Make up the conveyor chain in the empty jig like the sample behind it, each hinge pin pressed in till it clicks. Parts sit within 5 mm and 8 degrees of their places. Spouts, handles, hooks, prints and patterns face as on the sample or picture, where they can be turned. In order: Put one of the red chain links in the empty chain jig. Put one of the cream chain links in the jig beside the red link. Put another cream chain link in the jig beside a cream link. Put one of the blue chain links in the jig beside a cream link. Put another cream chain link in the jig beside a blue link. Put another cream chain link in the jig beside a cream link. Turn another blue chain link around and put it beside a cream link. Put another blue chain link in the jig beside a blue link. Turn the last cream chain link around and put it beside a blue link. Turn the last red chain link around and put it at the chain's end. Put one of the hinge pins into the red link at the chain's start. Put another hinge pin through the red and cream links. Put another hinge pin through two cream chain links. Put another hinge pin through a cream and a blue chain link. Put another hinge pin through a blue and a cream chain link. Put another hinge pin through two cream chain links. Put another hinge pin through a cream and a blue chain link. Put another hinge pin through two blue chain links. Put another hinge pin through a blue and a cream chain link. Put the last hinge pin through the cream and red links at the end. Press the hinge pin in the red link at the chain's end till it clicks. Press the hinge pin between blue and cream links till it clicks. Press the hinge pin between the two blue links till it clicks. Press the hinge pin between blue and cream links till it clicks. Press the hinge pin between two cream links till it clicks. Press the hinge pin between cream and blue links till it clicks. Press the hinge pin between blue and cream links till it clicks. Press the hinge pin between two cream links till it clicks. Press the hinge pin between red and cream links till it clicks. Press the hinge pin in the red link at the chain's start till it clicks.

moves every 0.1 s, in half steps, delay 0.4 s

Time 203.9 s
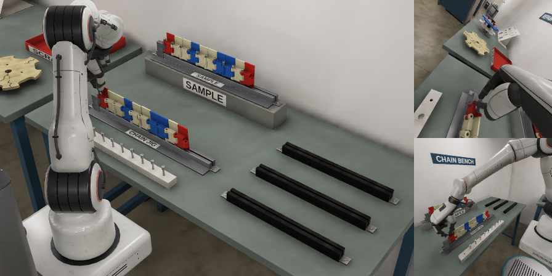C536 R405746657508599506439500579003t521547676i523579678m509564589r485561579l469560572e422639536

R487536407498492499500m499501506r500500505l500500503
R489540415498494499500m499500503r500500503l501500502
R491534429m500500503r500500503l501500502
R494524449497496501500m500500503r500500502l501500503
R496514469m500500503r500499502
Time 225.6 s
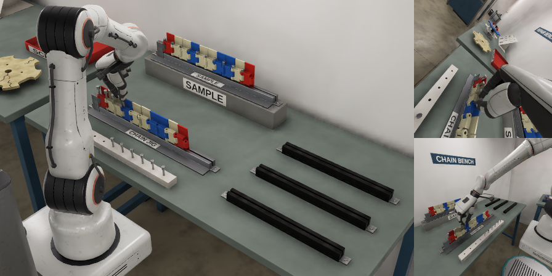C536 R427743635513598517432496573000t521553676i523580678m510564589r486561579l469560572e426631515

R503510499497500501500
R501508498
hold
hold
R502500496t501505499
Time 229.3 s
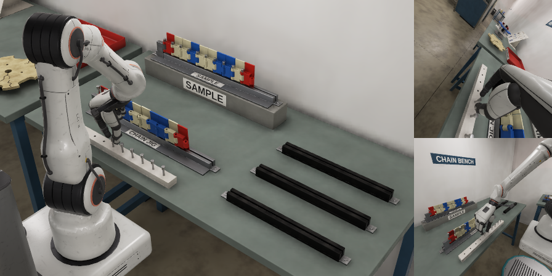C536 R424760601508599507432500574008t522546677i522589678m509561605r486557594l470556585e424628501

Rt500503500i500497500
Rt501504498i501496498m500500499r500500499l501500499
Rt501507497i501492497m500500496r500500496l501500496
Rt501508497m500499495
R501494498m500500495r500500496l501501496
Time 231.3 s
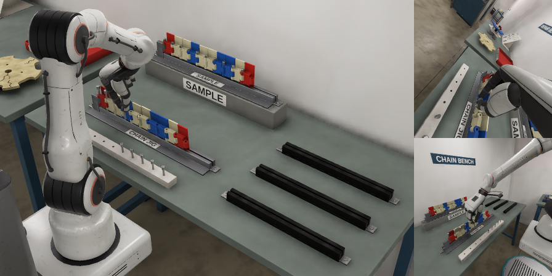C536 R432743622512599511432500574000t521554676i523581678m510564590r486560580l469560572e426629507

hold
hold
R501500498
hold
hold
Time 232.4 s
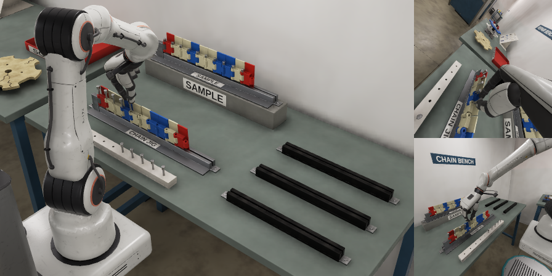C536 R435741628514598514432498573000t521554676i523581678m510564590r486561579l469560572e427630511

R501506503
R500506500
R501506498
R502508496
R504508497498500504500
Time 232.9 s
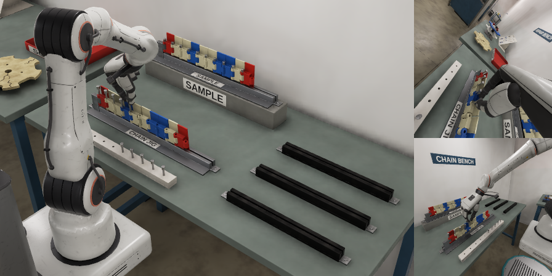C536 R435743629513598518432496573000t521554676i523581678m510564590r486561579l469560572e427630511

R503506499497502505500
R503506499496500503500
R503508499497500501500
R503508499499500502500
hold
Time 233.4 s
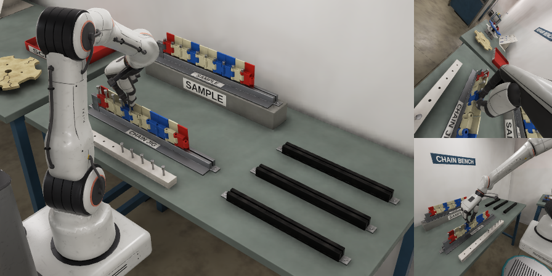C536 R435745629512598517432496573000t521554676i523581678m510564590r486561579l469560572e428630513

hold
R501502498t500506498i501494498
Rt500503499i500497499
R501502498t500499500i500501500
hold
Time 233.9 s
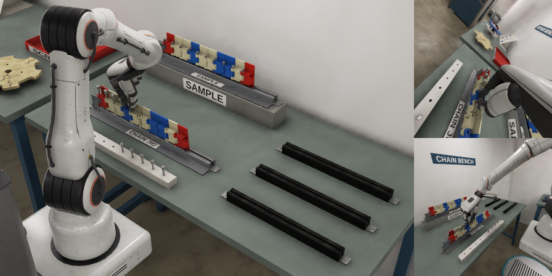C536 R435747629510598515432496573000t521554676i523581678m510564590r486561579l469560572e428631515

R499496497t501498500i500502500
R499488493t501498500i500502500
R499482481498500499500t500495500i499505500m500500501r500500501l500500501
R500484466497500501500t500490500i499510500m499501505r500500504l500500504
R498494444496500503500t500487500i499512500m499498509r500497508l501497507
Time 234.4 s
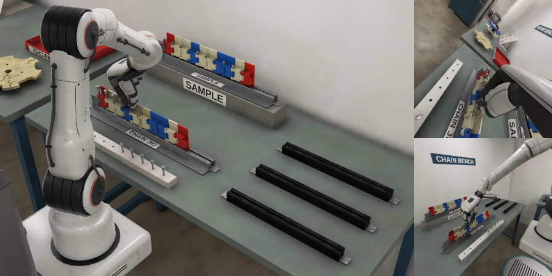C536 R435747629510598515432496573000t521552677i523582678m510564590r486561579l469560572e429631515

R500508425495500502500i499508500m500499506r500498505l501496508
R498524410493500501500t500495500m500498508r500497508
R497536408492500502500m500498506r500498506l500500502
R496538414494500503500r500498505l501500502
R498532428494500503500m500500503r500500503l501500502
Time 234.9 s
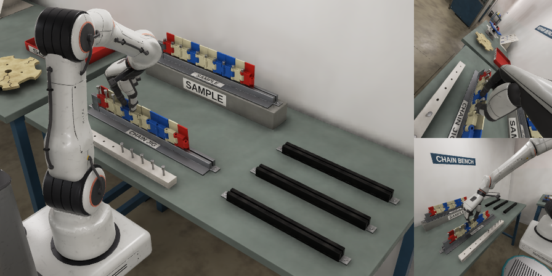C536 R435745622510599514432497573015t521542677i522592678m509564595r486560584l469559576e427629509

R498524449m500501502l501500502
R499516468496500500500m500501502l501500502
R501506485
hold
R501500498
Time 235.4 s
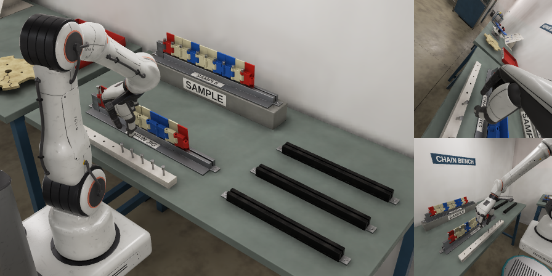C536 R434753600508599509432498573020t521537676i521596678m509561603r486557593l469556583e423628497

hold
hold
hold
hold
R497502496t500505500i500494500
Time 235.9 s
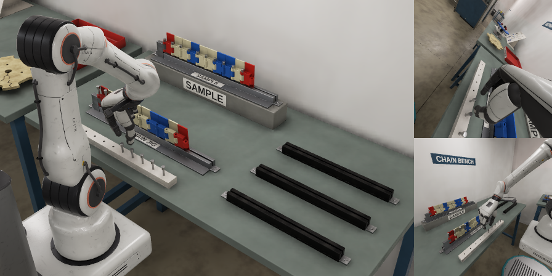C536 R434755596508599507432500573020t521537677i521596678m509561605r486557594l470556584e423628495

R493508492
R492516489i500494500
R494522490t500504500i500494500
R497522494i501494500
R499514497t500504500i501493500
R500506500t500504500i501494500
Rt500504500i501494500
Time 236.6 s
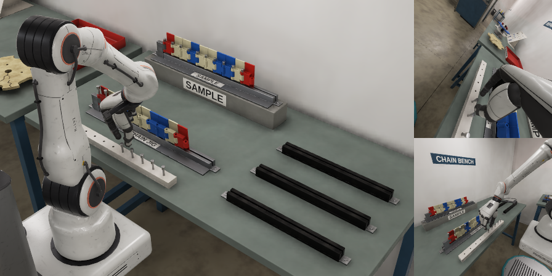C536 R433757595508599507432500573013t521542676i522591678m509562605r486557594l470556584e423628496

Rt500504500i501494500
Rt500504500i501494500
Rt500504500i500498499
Rt500503499i500495498
Rt501506498i501492497m500500496r500500496l500500497
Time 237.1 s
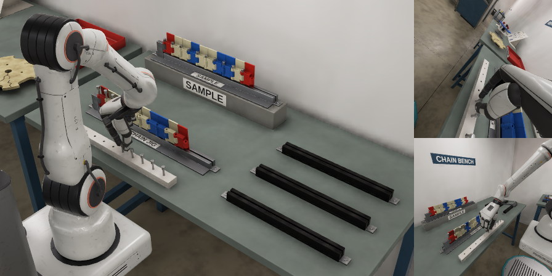C536 R432761594508599507432500573003t521547677i523581679m509562605r486557594l470556584e424628498

Rt501507498i502491497l501500496
R501494498i502491497m500500495r500500496
R501486498m500500495r500500496l501501496
R501474498r500500496
R501464498t501508498m500500496r500500496l500501497
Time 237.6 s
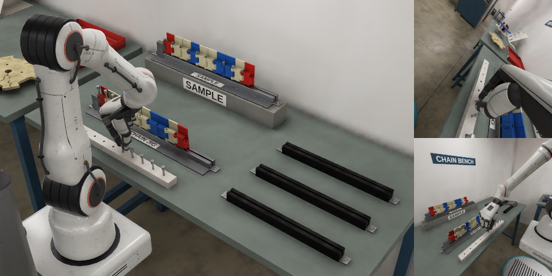C536 R432761594508599507432500573000t521550677i523578678m509562604r486557593l470556584e424628498

R505458507m500500496r500501496l500501497
R509456521
R516456538501500498500m500500496r499501496l500501497
R522460555505500496500m500500496l500501497
R528468570506500494500m500501496r499501497
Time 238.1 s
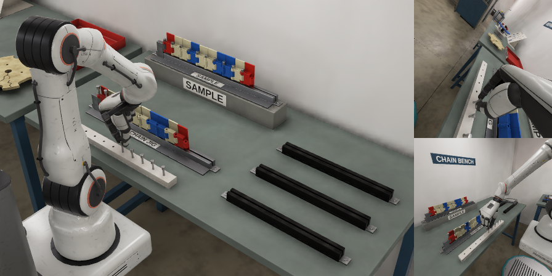C536 R432756594508599508432500573000t521550677i524577678m509562597r486557586l470557578e422628494

R533472579507500495500
R530476575506500497500m500502498r500502499l500501499
R526480562506500497500
R518486542506500497500
R512492525r500502499
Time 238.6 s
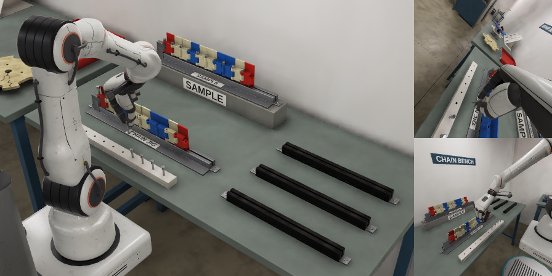C536 R437745606511599510432500573000t521550677i524577678m509562590r486558581l469559573e423628497

R506496510504500497500
hold
hold
hold
hold
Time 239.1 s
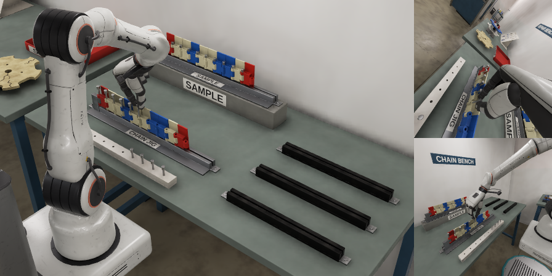C536 R443741621513598513432499573000t521550677i524577678m509564589r486560580l469560572e427629507

hold
hold
R498500499498500499500
R494502503494502494500
R492502507491502491500
R494504506
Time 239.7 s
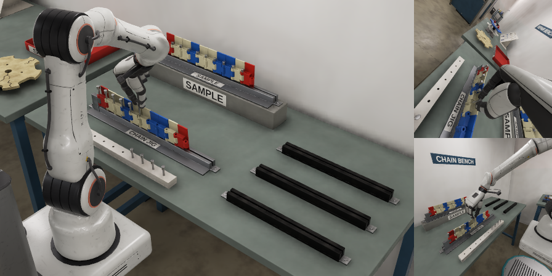C536 R443741622514598514432499573000t521550677i524577678m509564589r486561579l469560572e427629507

R498504504
R502504501
R502504501t502508498
R500508500i501493498
R499508497
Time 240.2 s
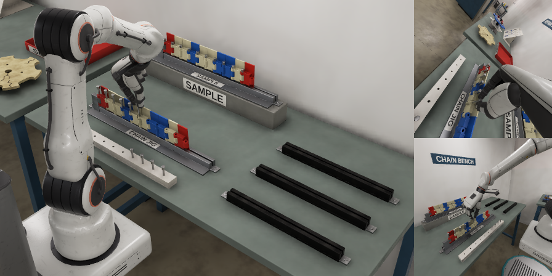C536 R442742623518598509433506574000t521550677i524577678m509564589r486561579l469560572e427629509

R500508496
R500506496
R499508497
R501508498
R501510498
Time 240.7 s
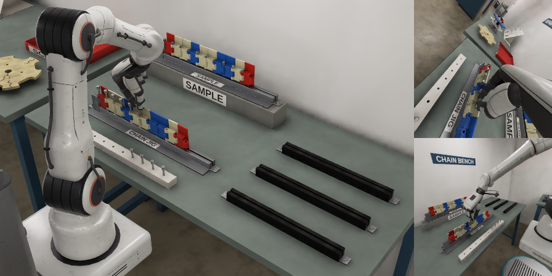C536 R442744624518598510433505574000t522550677i524578679m509564589r486561579l469560572e427630511

hold
hold
hold
R501502498t501506498i500493498
Rt500502499i500497499
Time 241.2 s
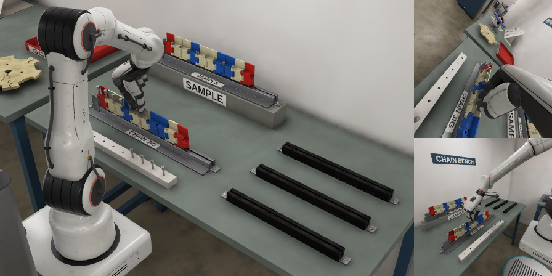C536 R442747624518598510433505574000t522551677i524578679m509564589r486561579l469560572e428630512

R502502496t500499500i500501500
Rt500499500
R502496496t500498500i500502500
R501488494t500498500i500502500
R500480479499500502500t500495500i499506500m500499502r500499501l500499501
R500482462498500504500t500490500i498513499m500498507r500496504l501497504
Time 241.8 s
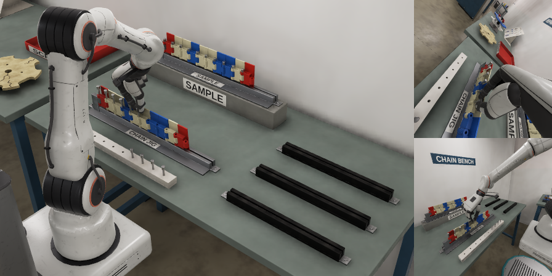C536 R442747624518598510433505574001t522549676i523578679m509564589r486561579l469560572e428630512

R503494440499500506500t500488500i498514499m500499505r500497509l502496506
R503508422498500508500t500493500m499499510r500500507l500499506
R503524406498500508500t500498500m499500506r500499505l500499504
R502536403496500507500m499501506r500500503l500500502
R503538411496500507500m500500503r500500503l501500502
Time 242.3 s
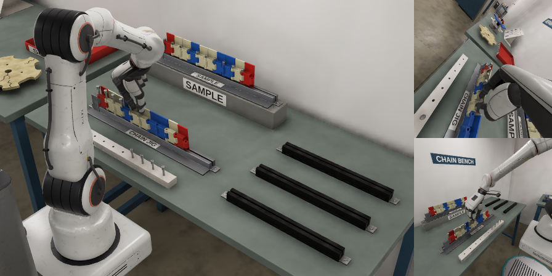C536 R442744620517598509433505574010t521543677i523585678m509563591r486559581l469558574e427629508

R503534427496500507500m500500503r500500503l501500502
R502526446m500500503r500500503l501500502
R500516466496500503500m500500503l500500503
R500506484m500500503r500499502
R501502494l500500502
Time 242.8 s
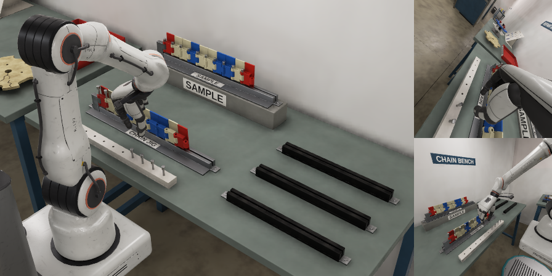C536 R442751597511599509432501574021t521537676i522596678m509562601r486558590l469556580e423628495

hold
hold
hold
hold
hold
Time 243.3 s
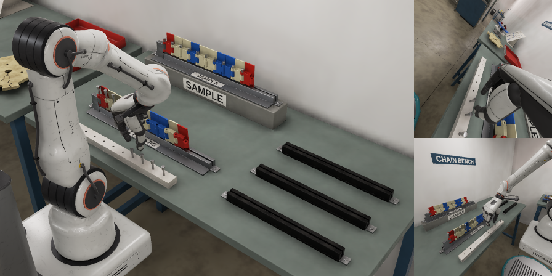C536 R442755589508599508432500574021t521537677i522596678m509562605r486557594l469556584e422628493

R496504495t500505500i500496500
R493510492
R492518489i500496500
R493522492t500504500i500496500
R496520495i500496500
R499514497t500504500i500495500
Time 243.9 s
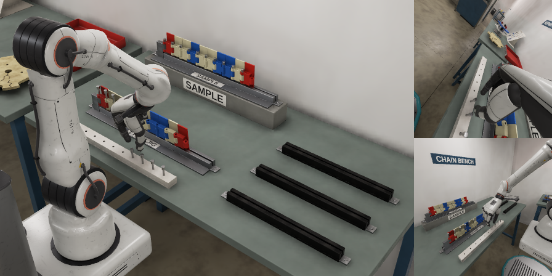C536 R442756588508599507432500574018t521539677i522595678m509562605r486557594l469556585e422628493

Rt500504500i500495500
R501502498t500504500i500495500
Rt499504500i500495500
Rt499504500i500495500
Rt500504500i501495500
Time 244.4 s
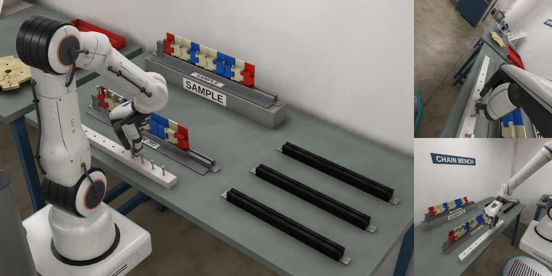C536 R441761587508599507432500574009t522545677i522589678m509562605r486557594l469556585e423628495

Rt500504500i500495500
Rt500504500
R501498498t500502499i500497499
R501494498t501506498i501493497m500500496r500501497l501500497
R501486498t501507497i501492497r500500496l501501496
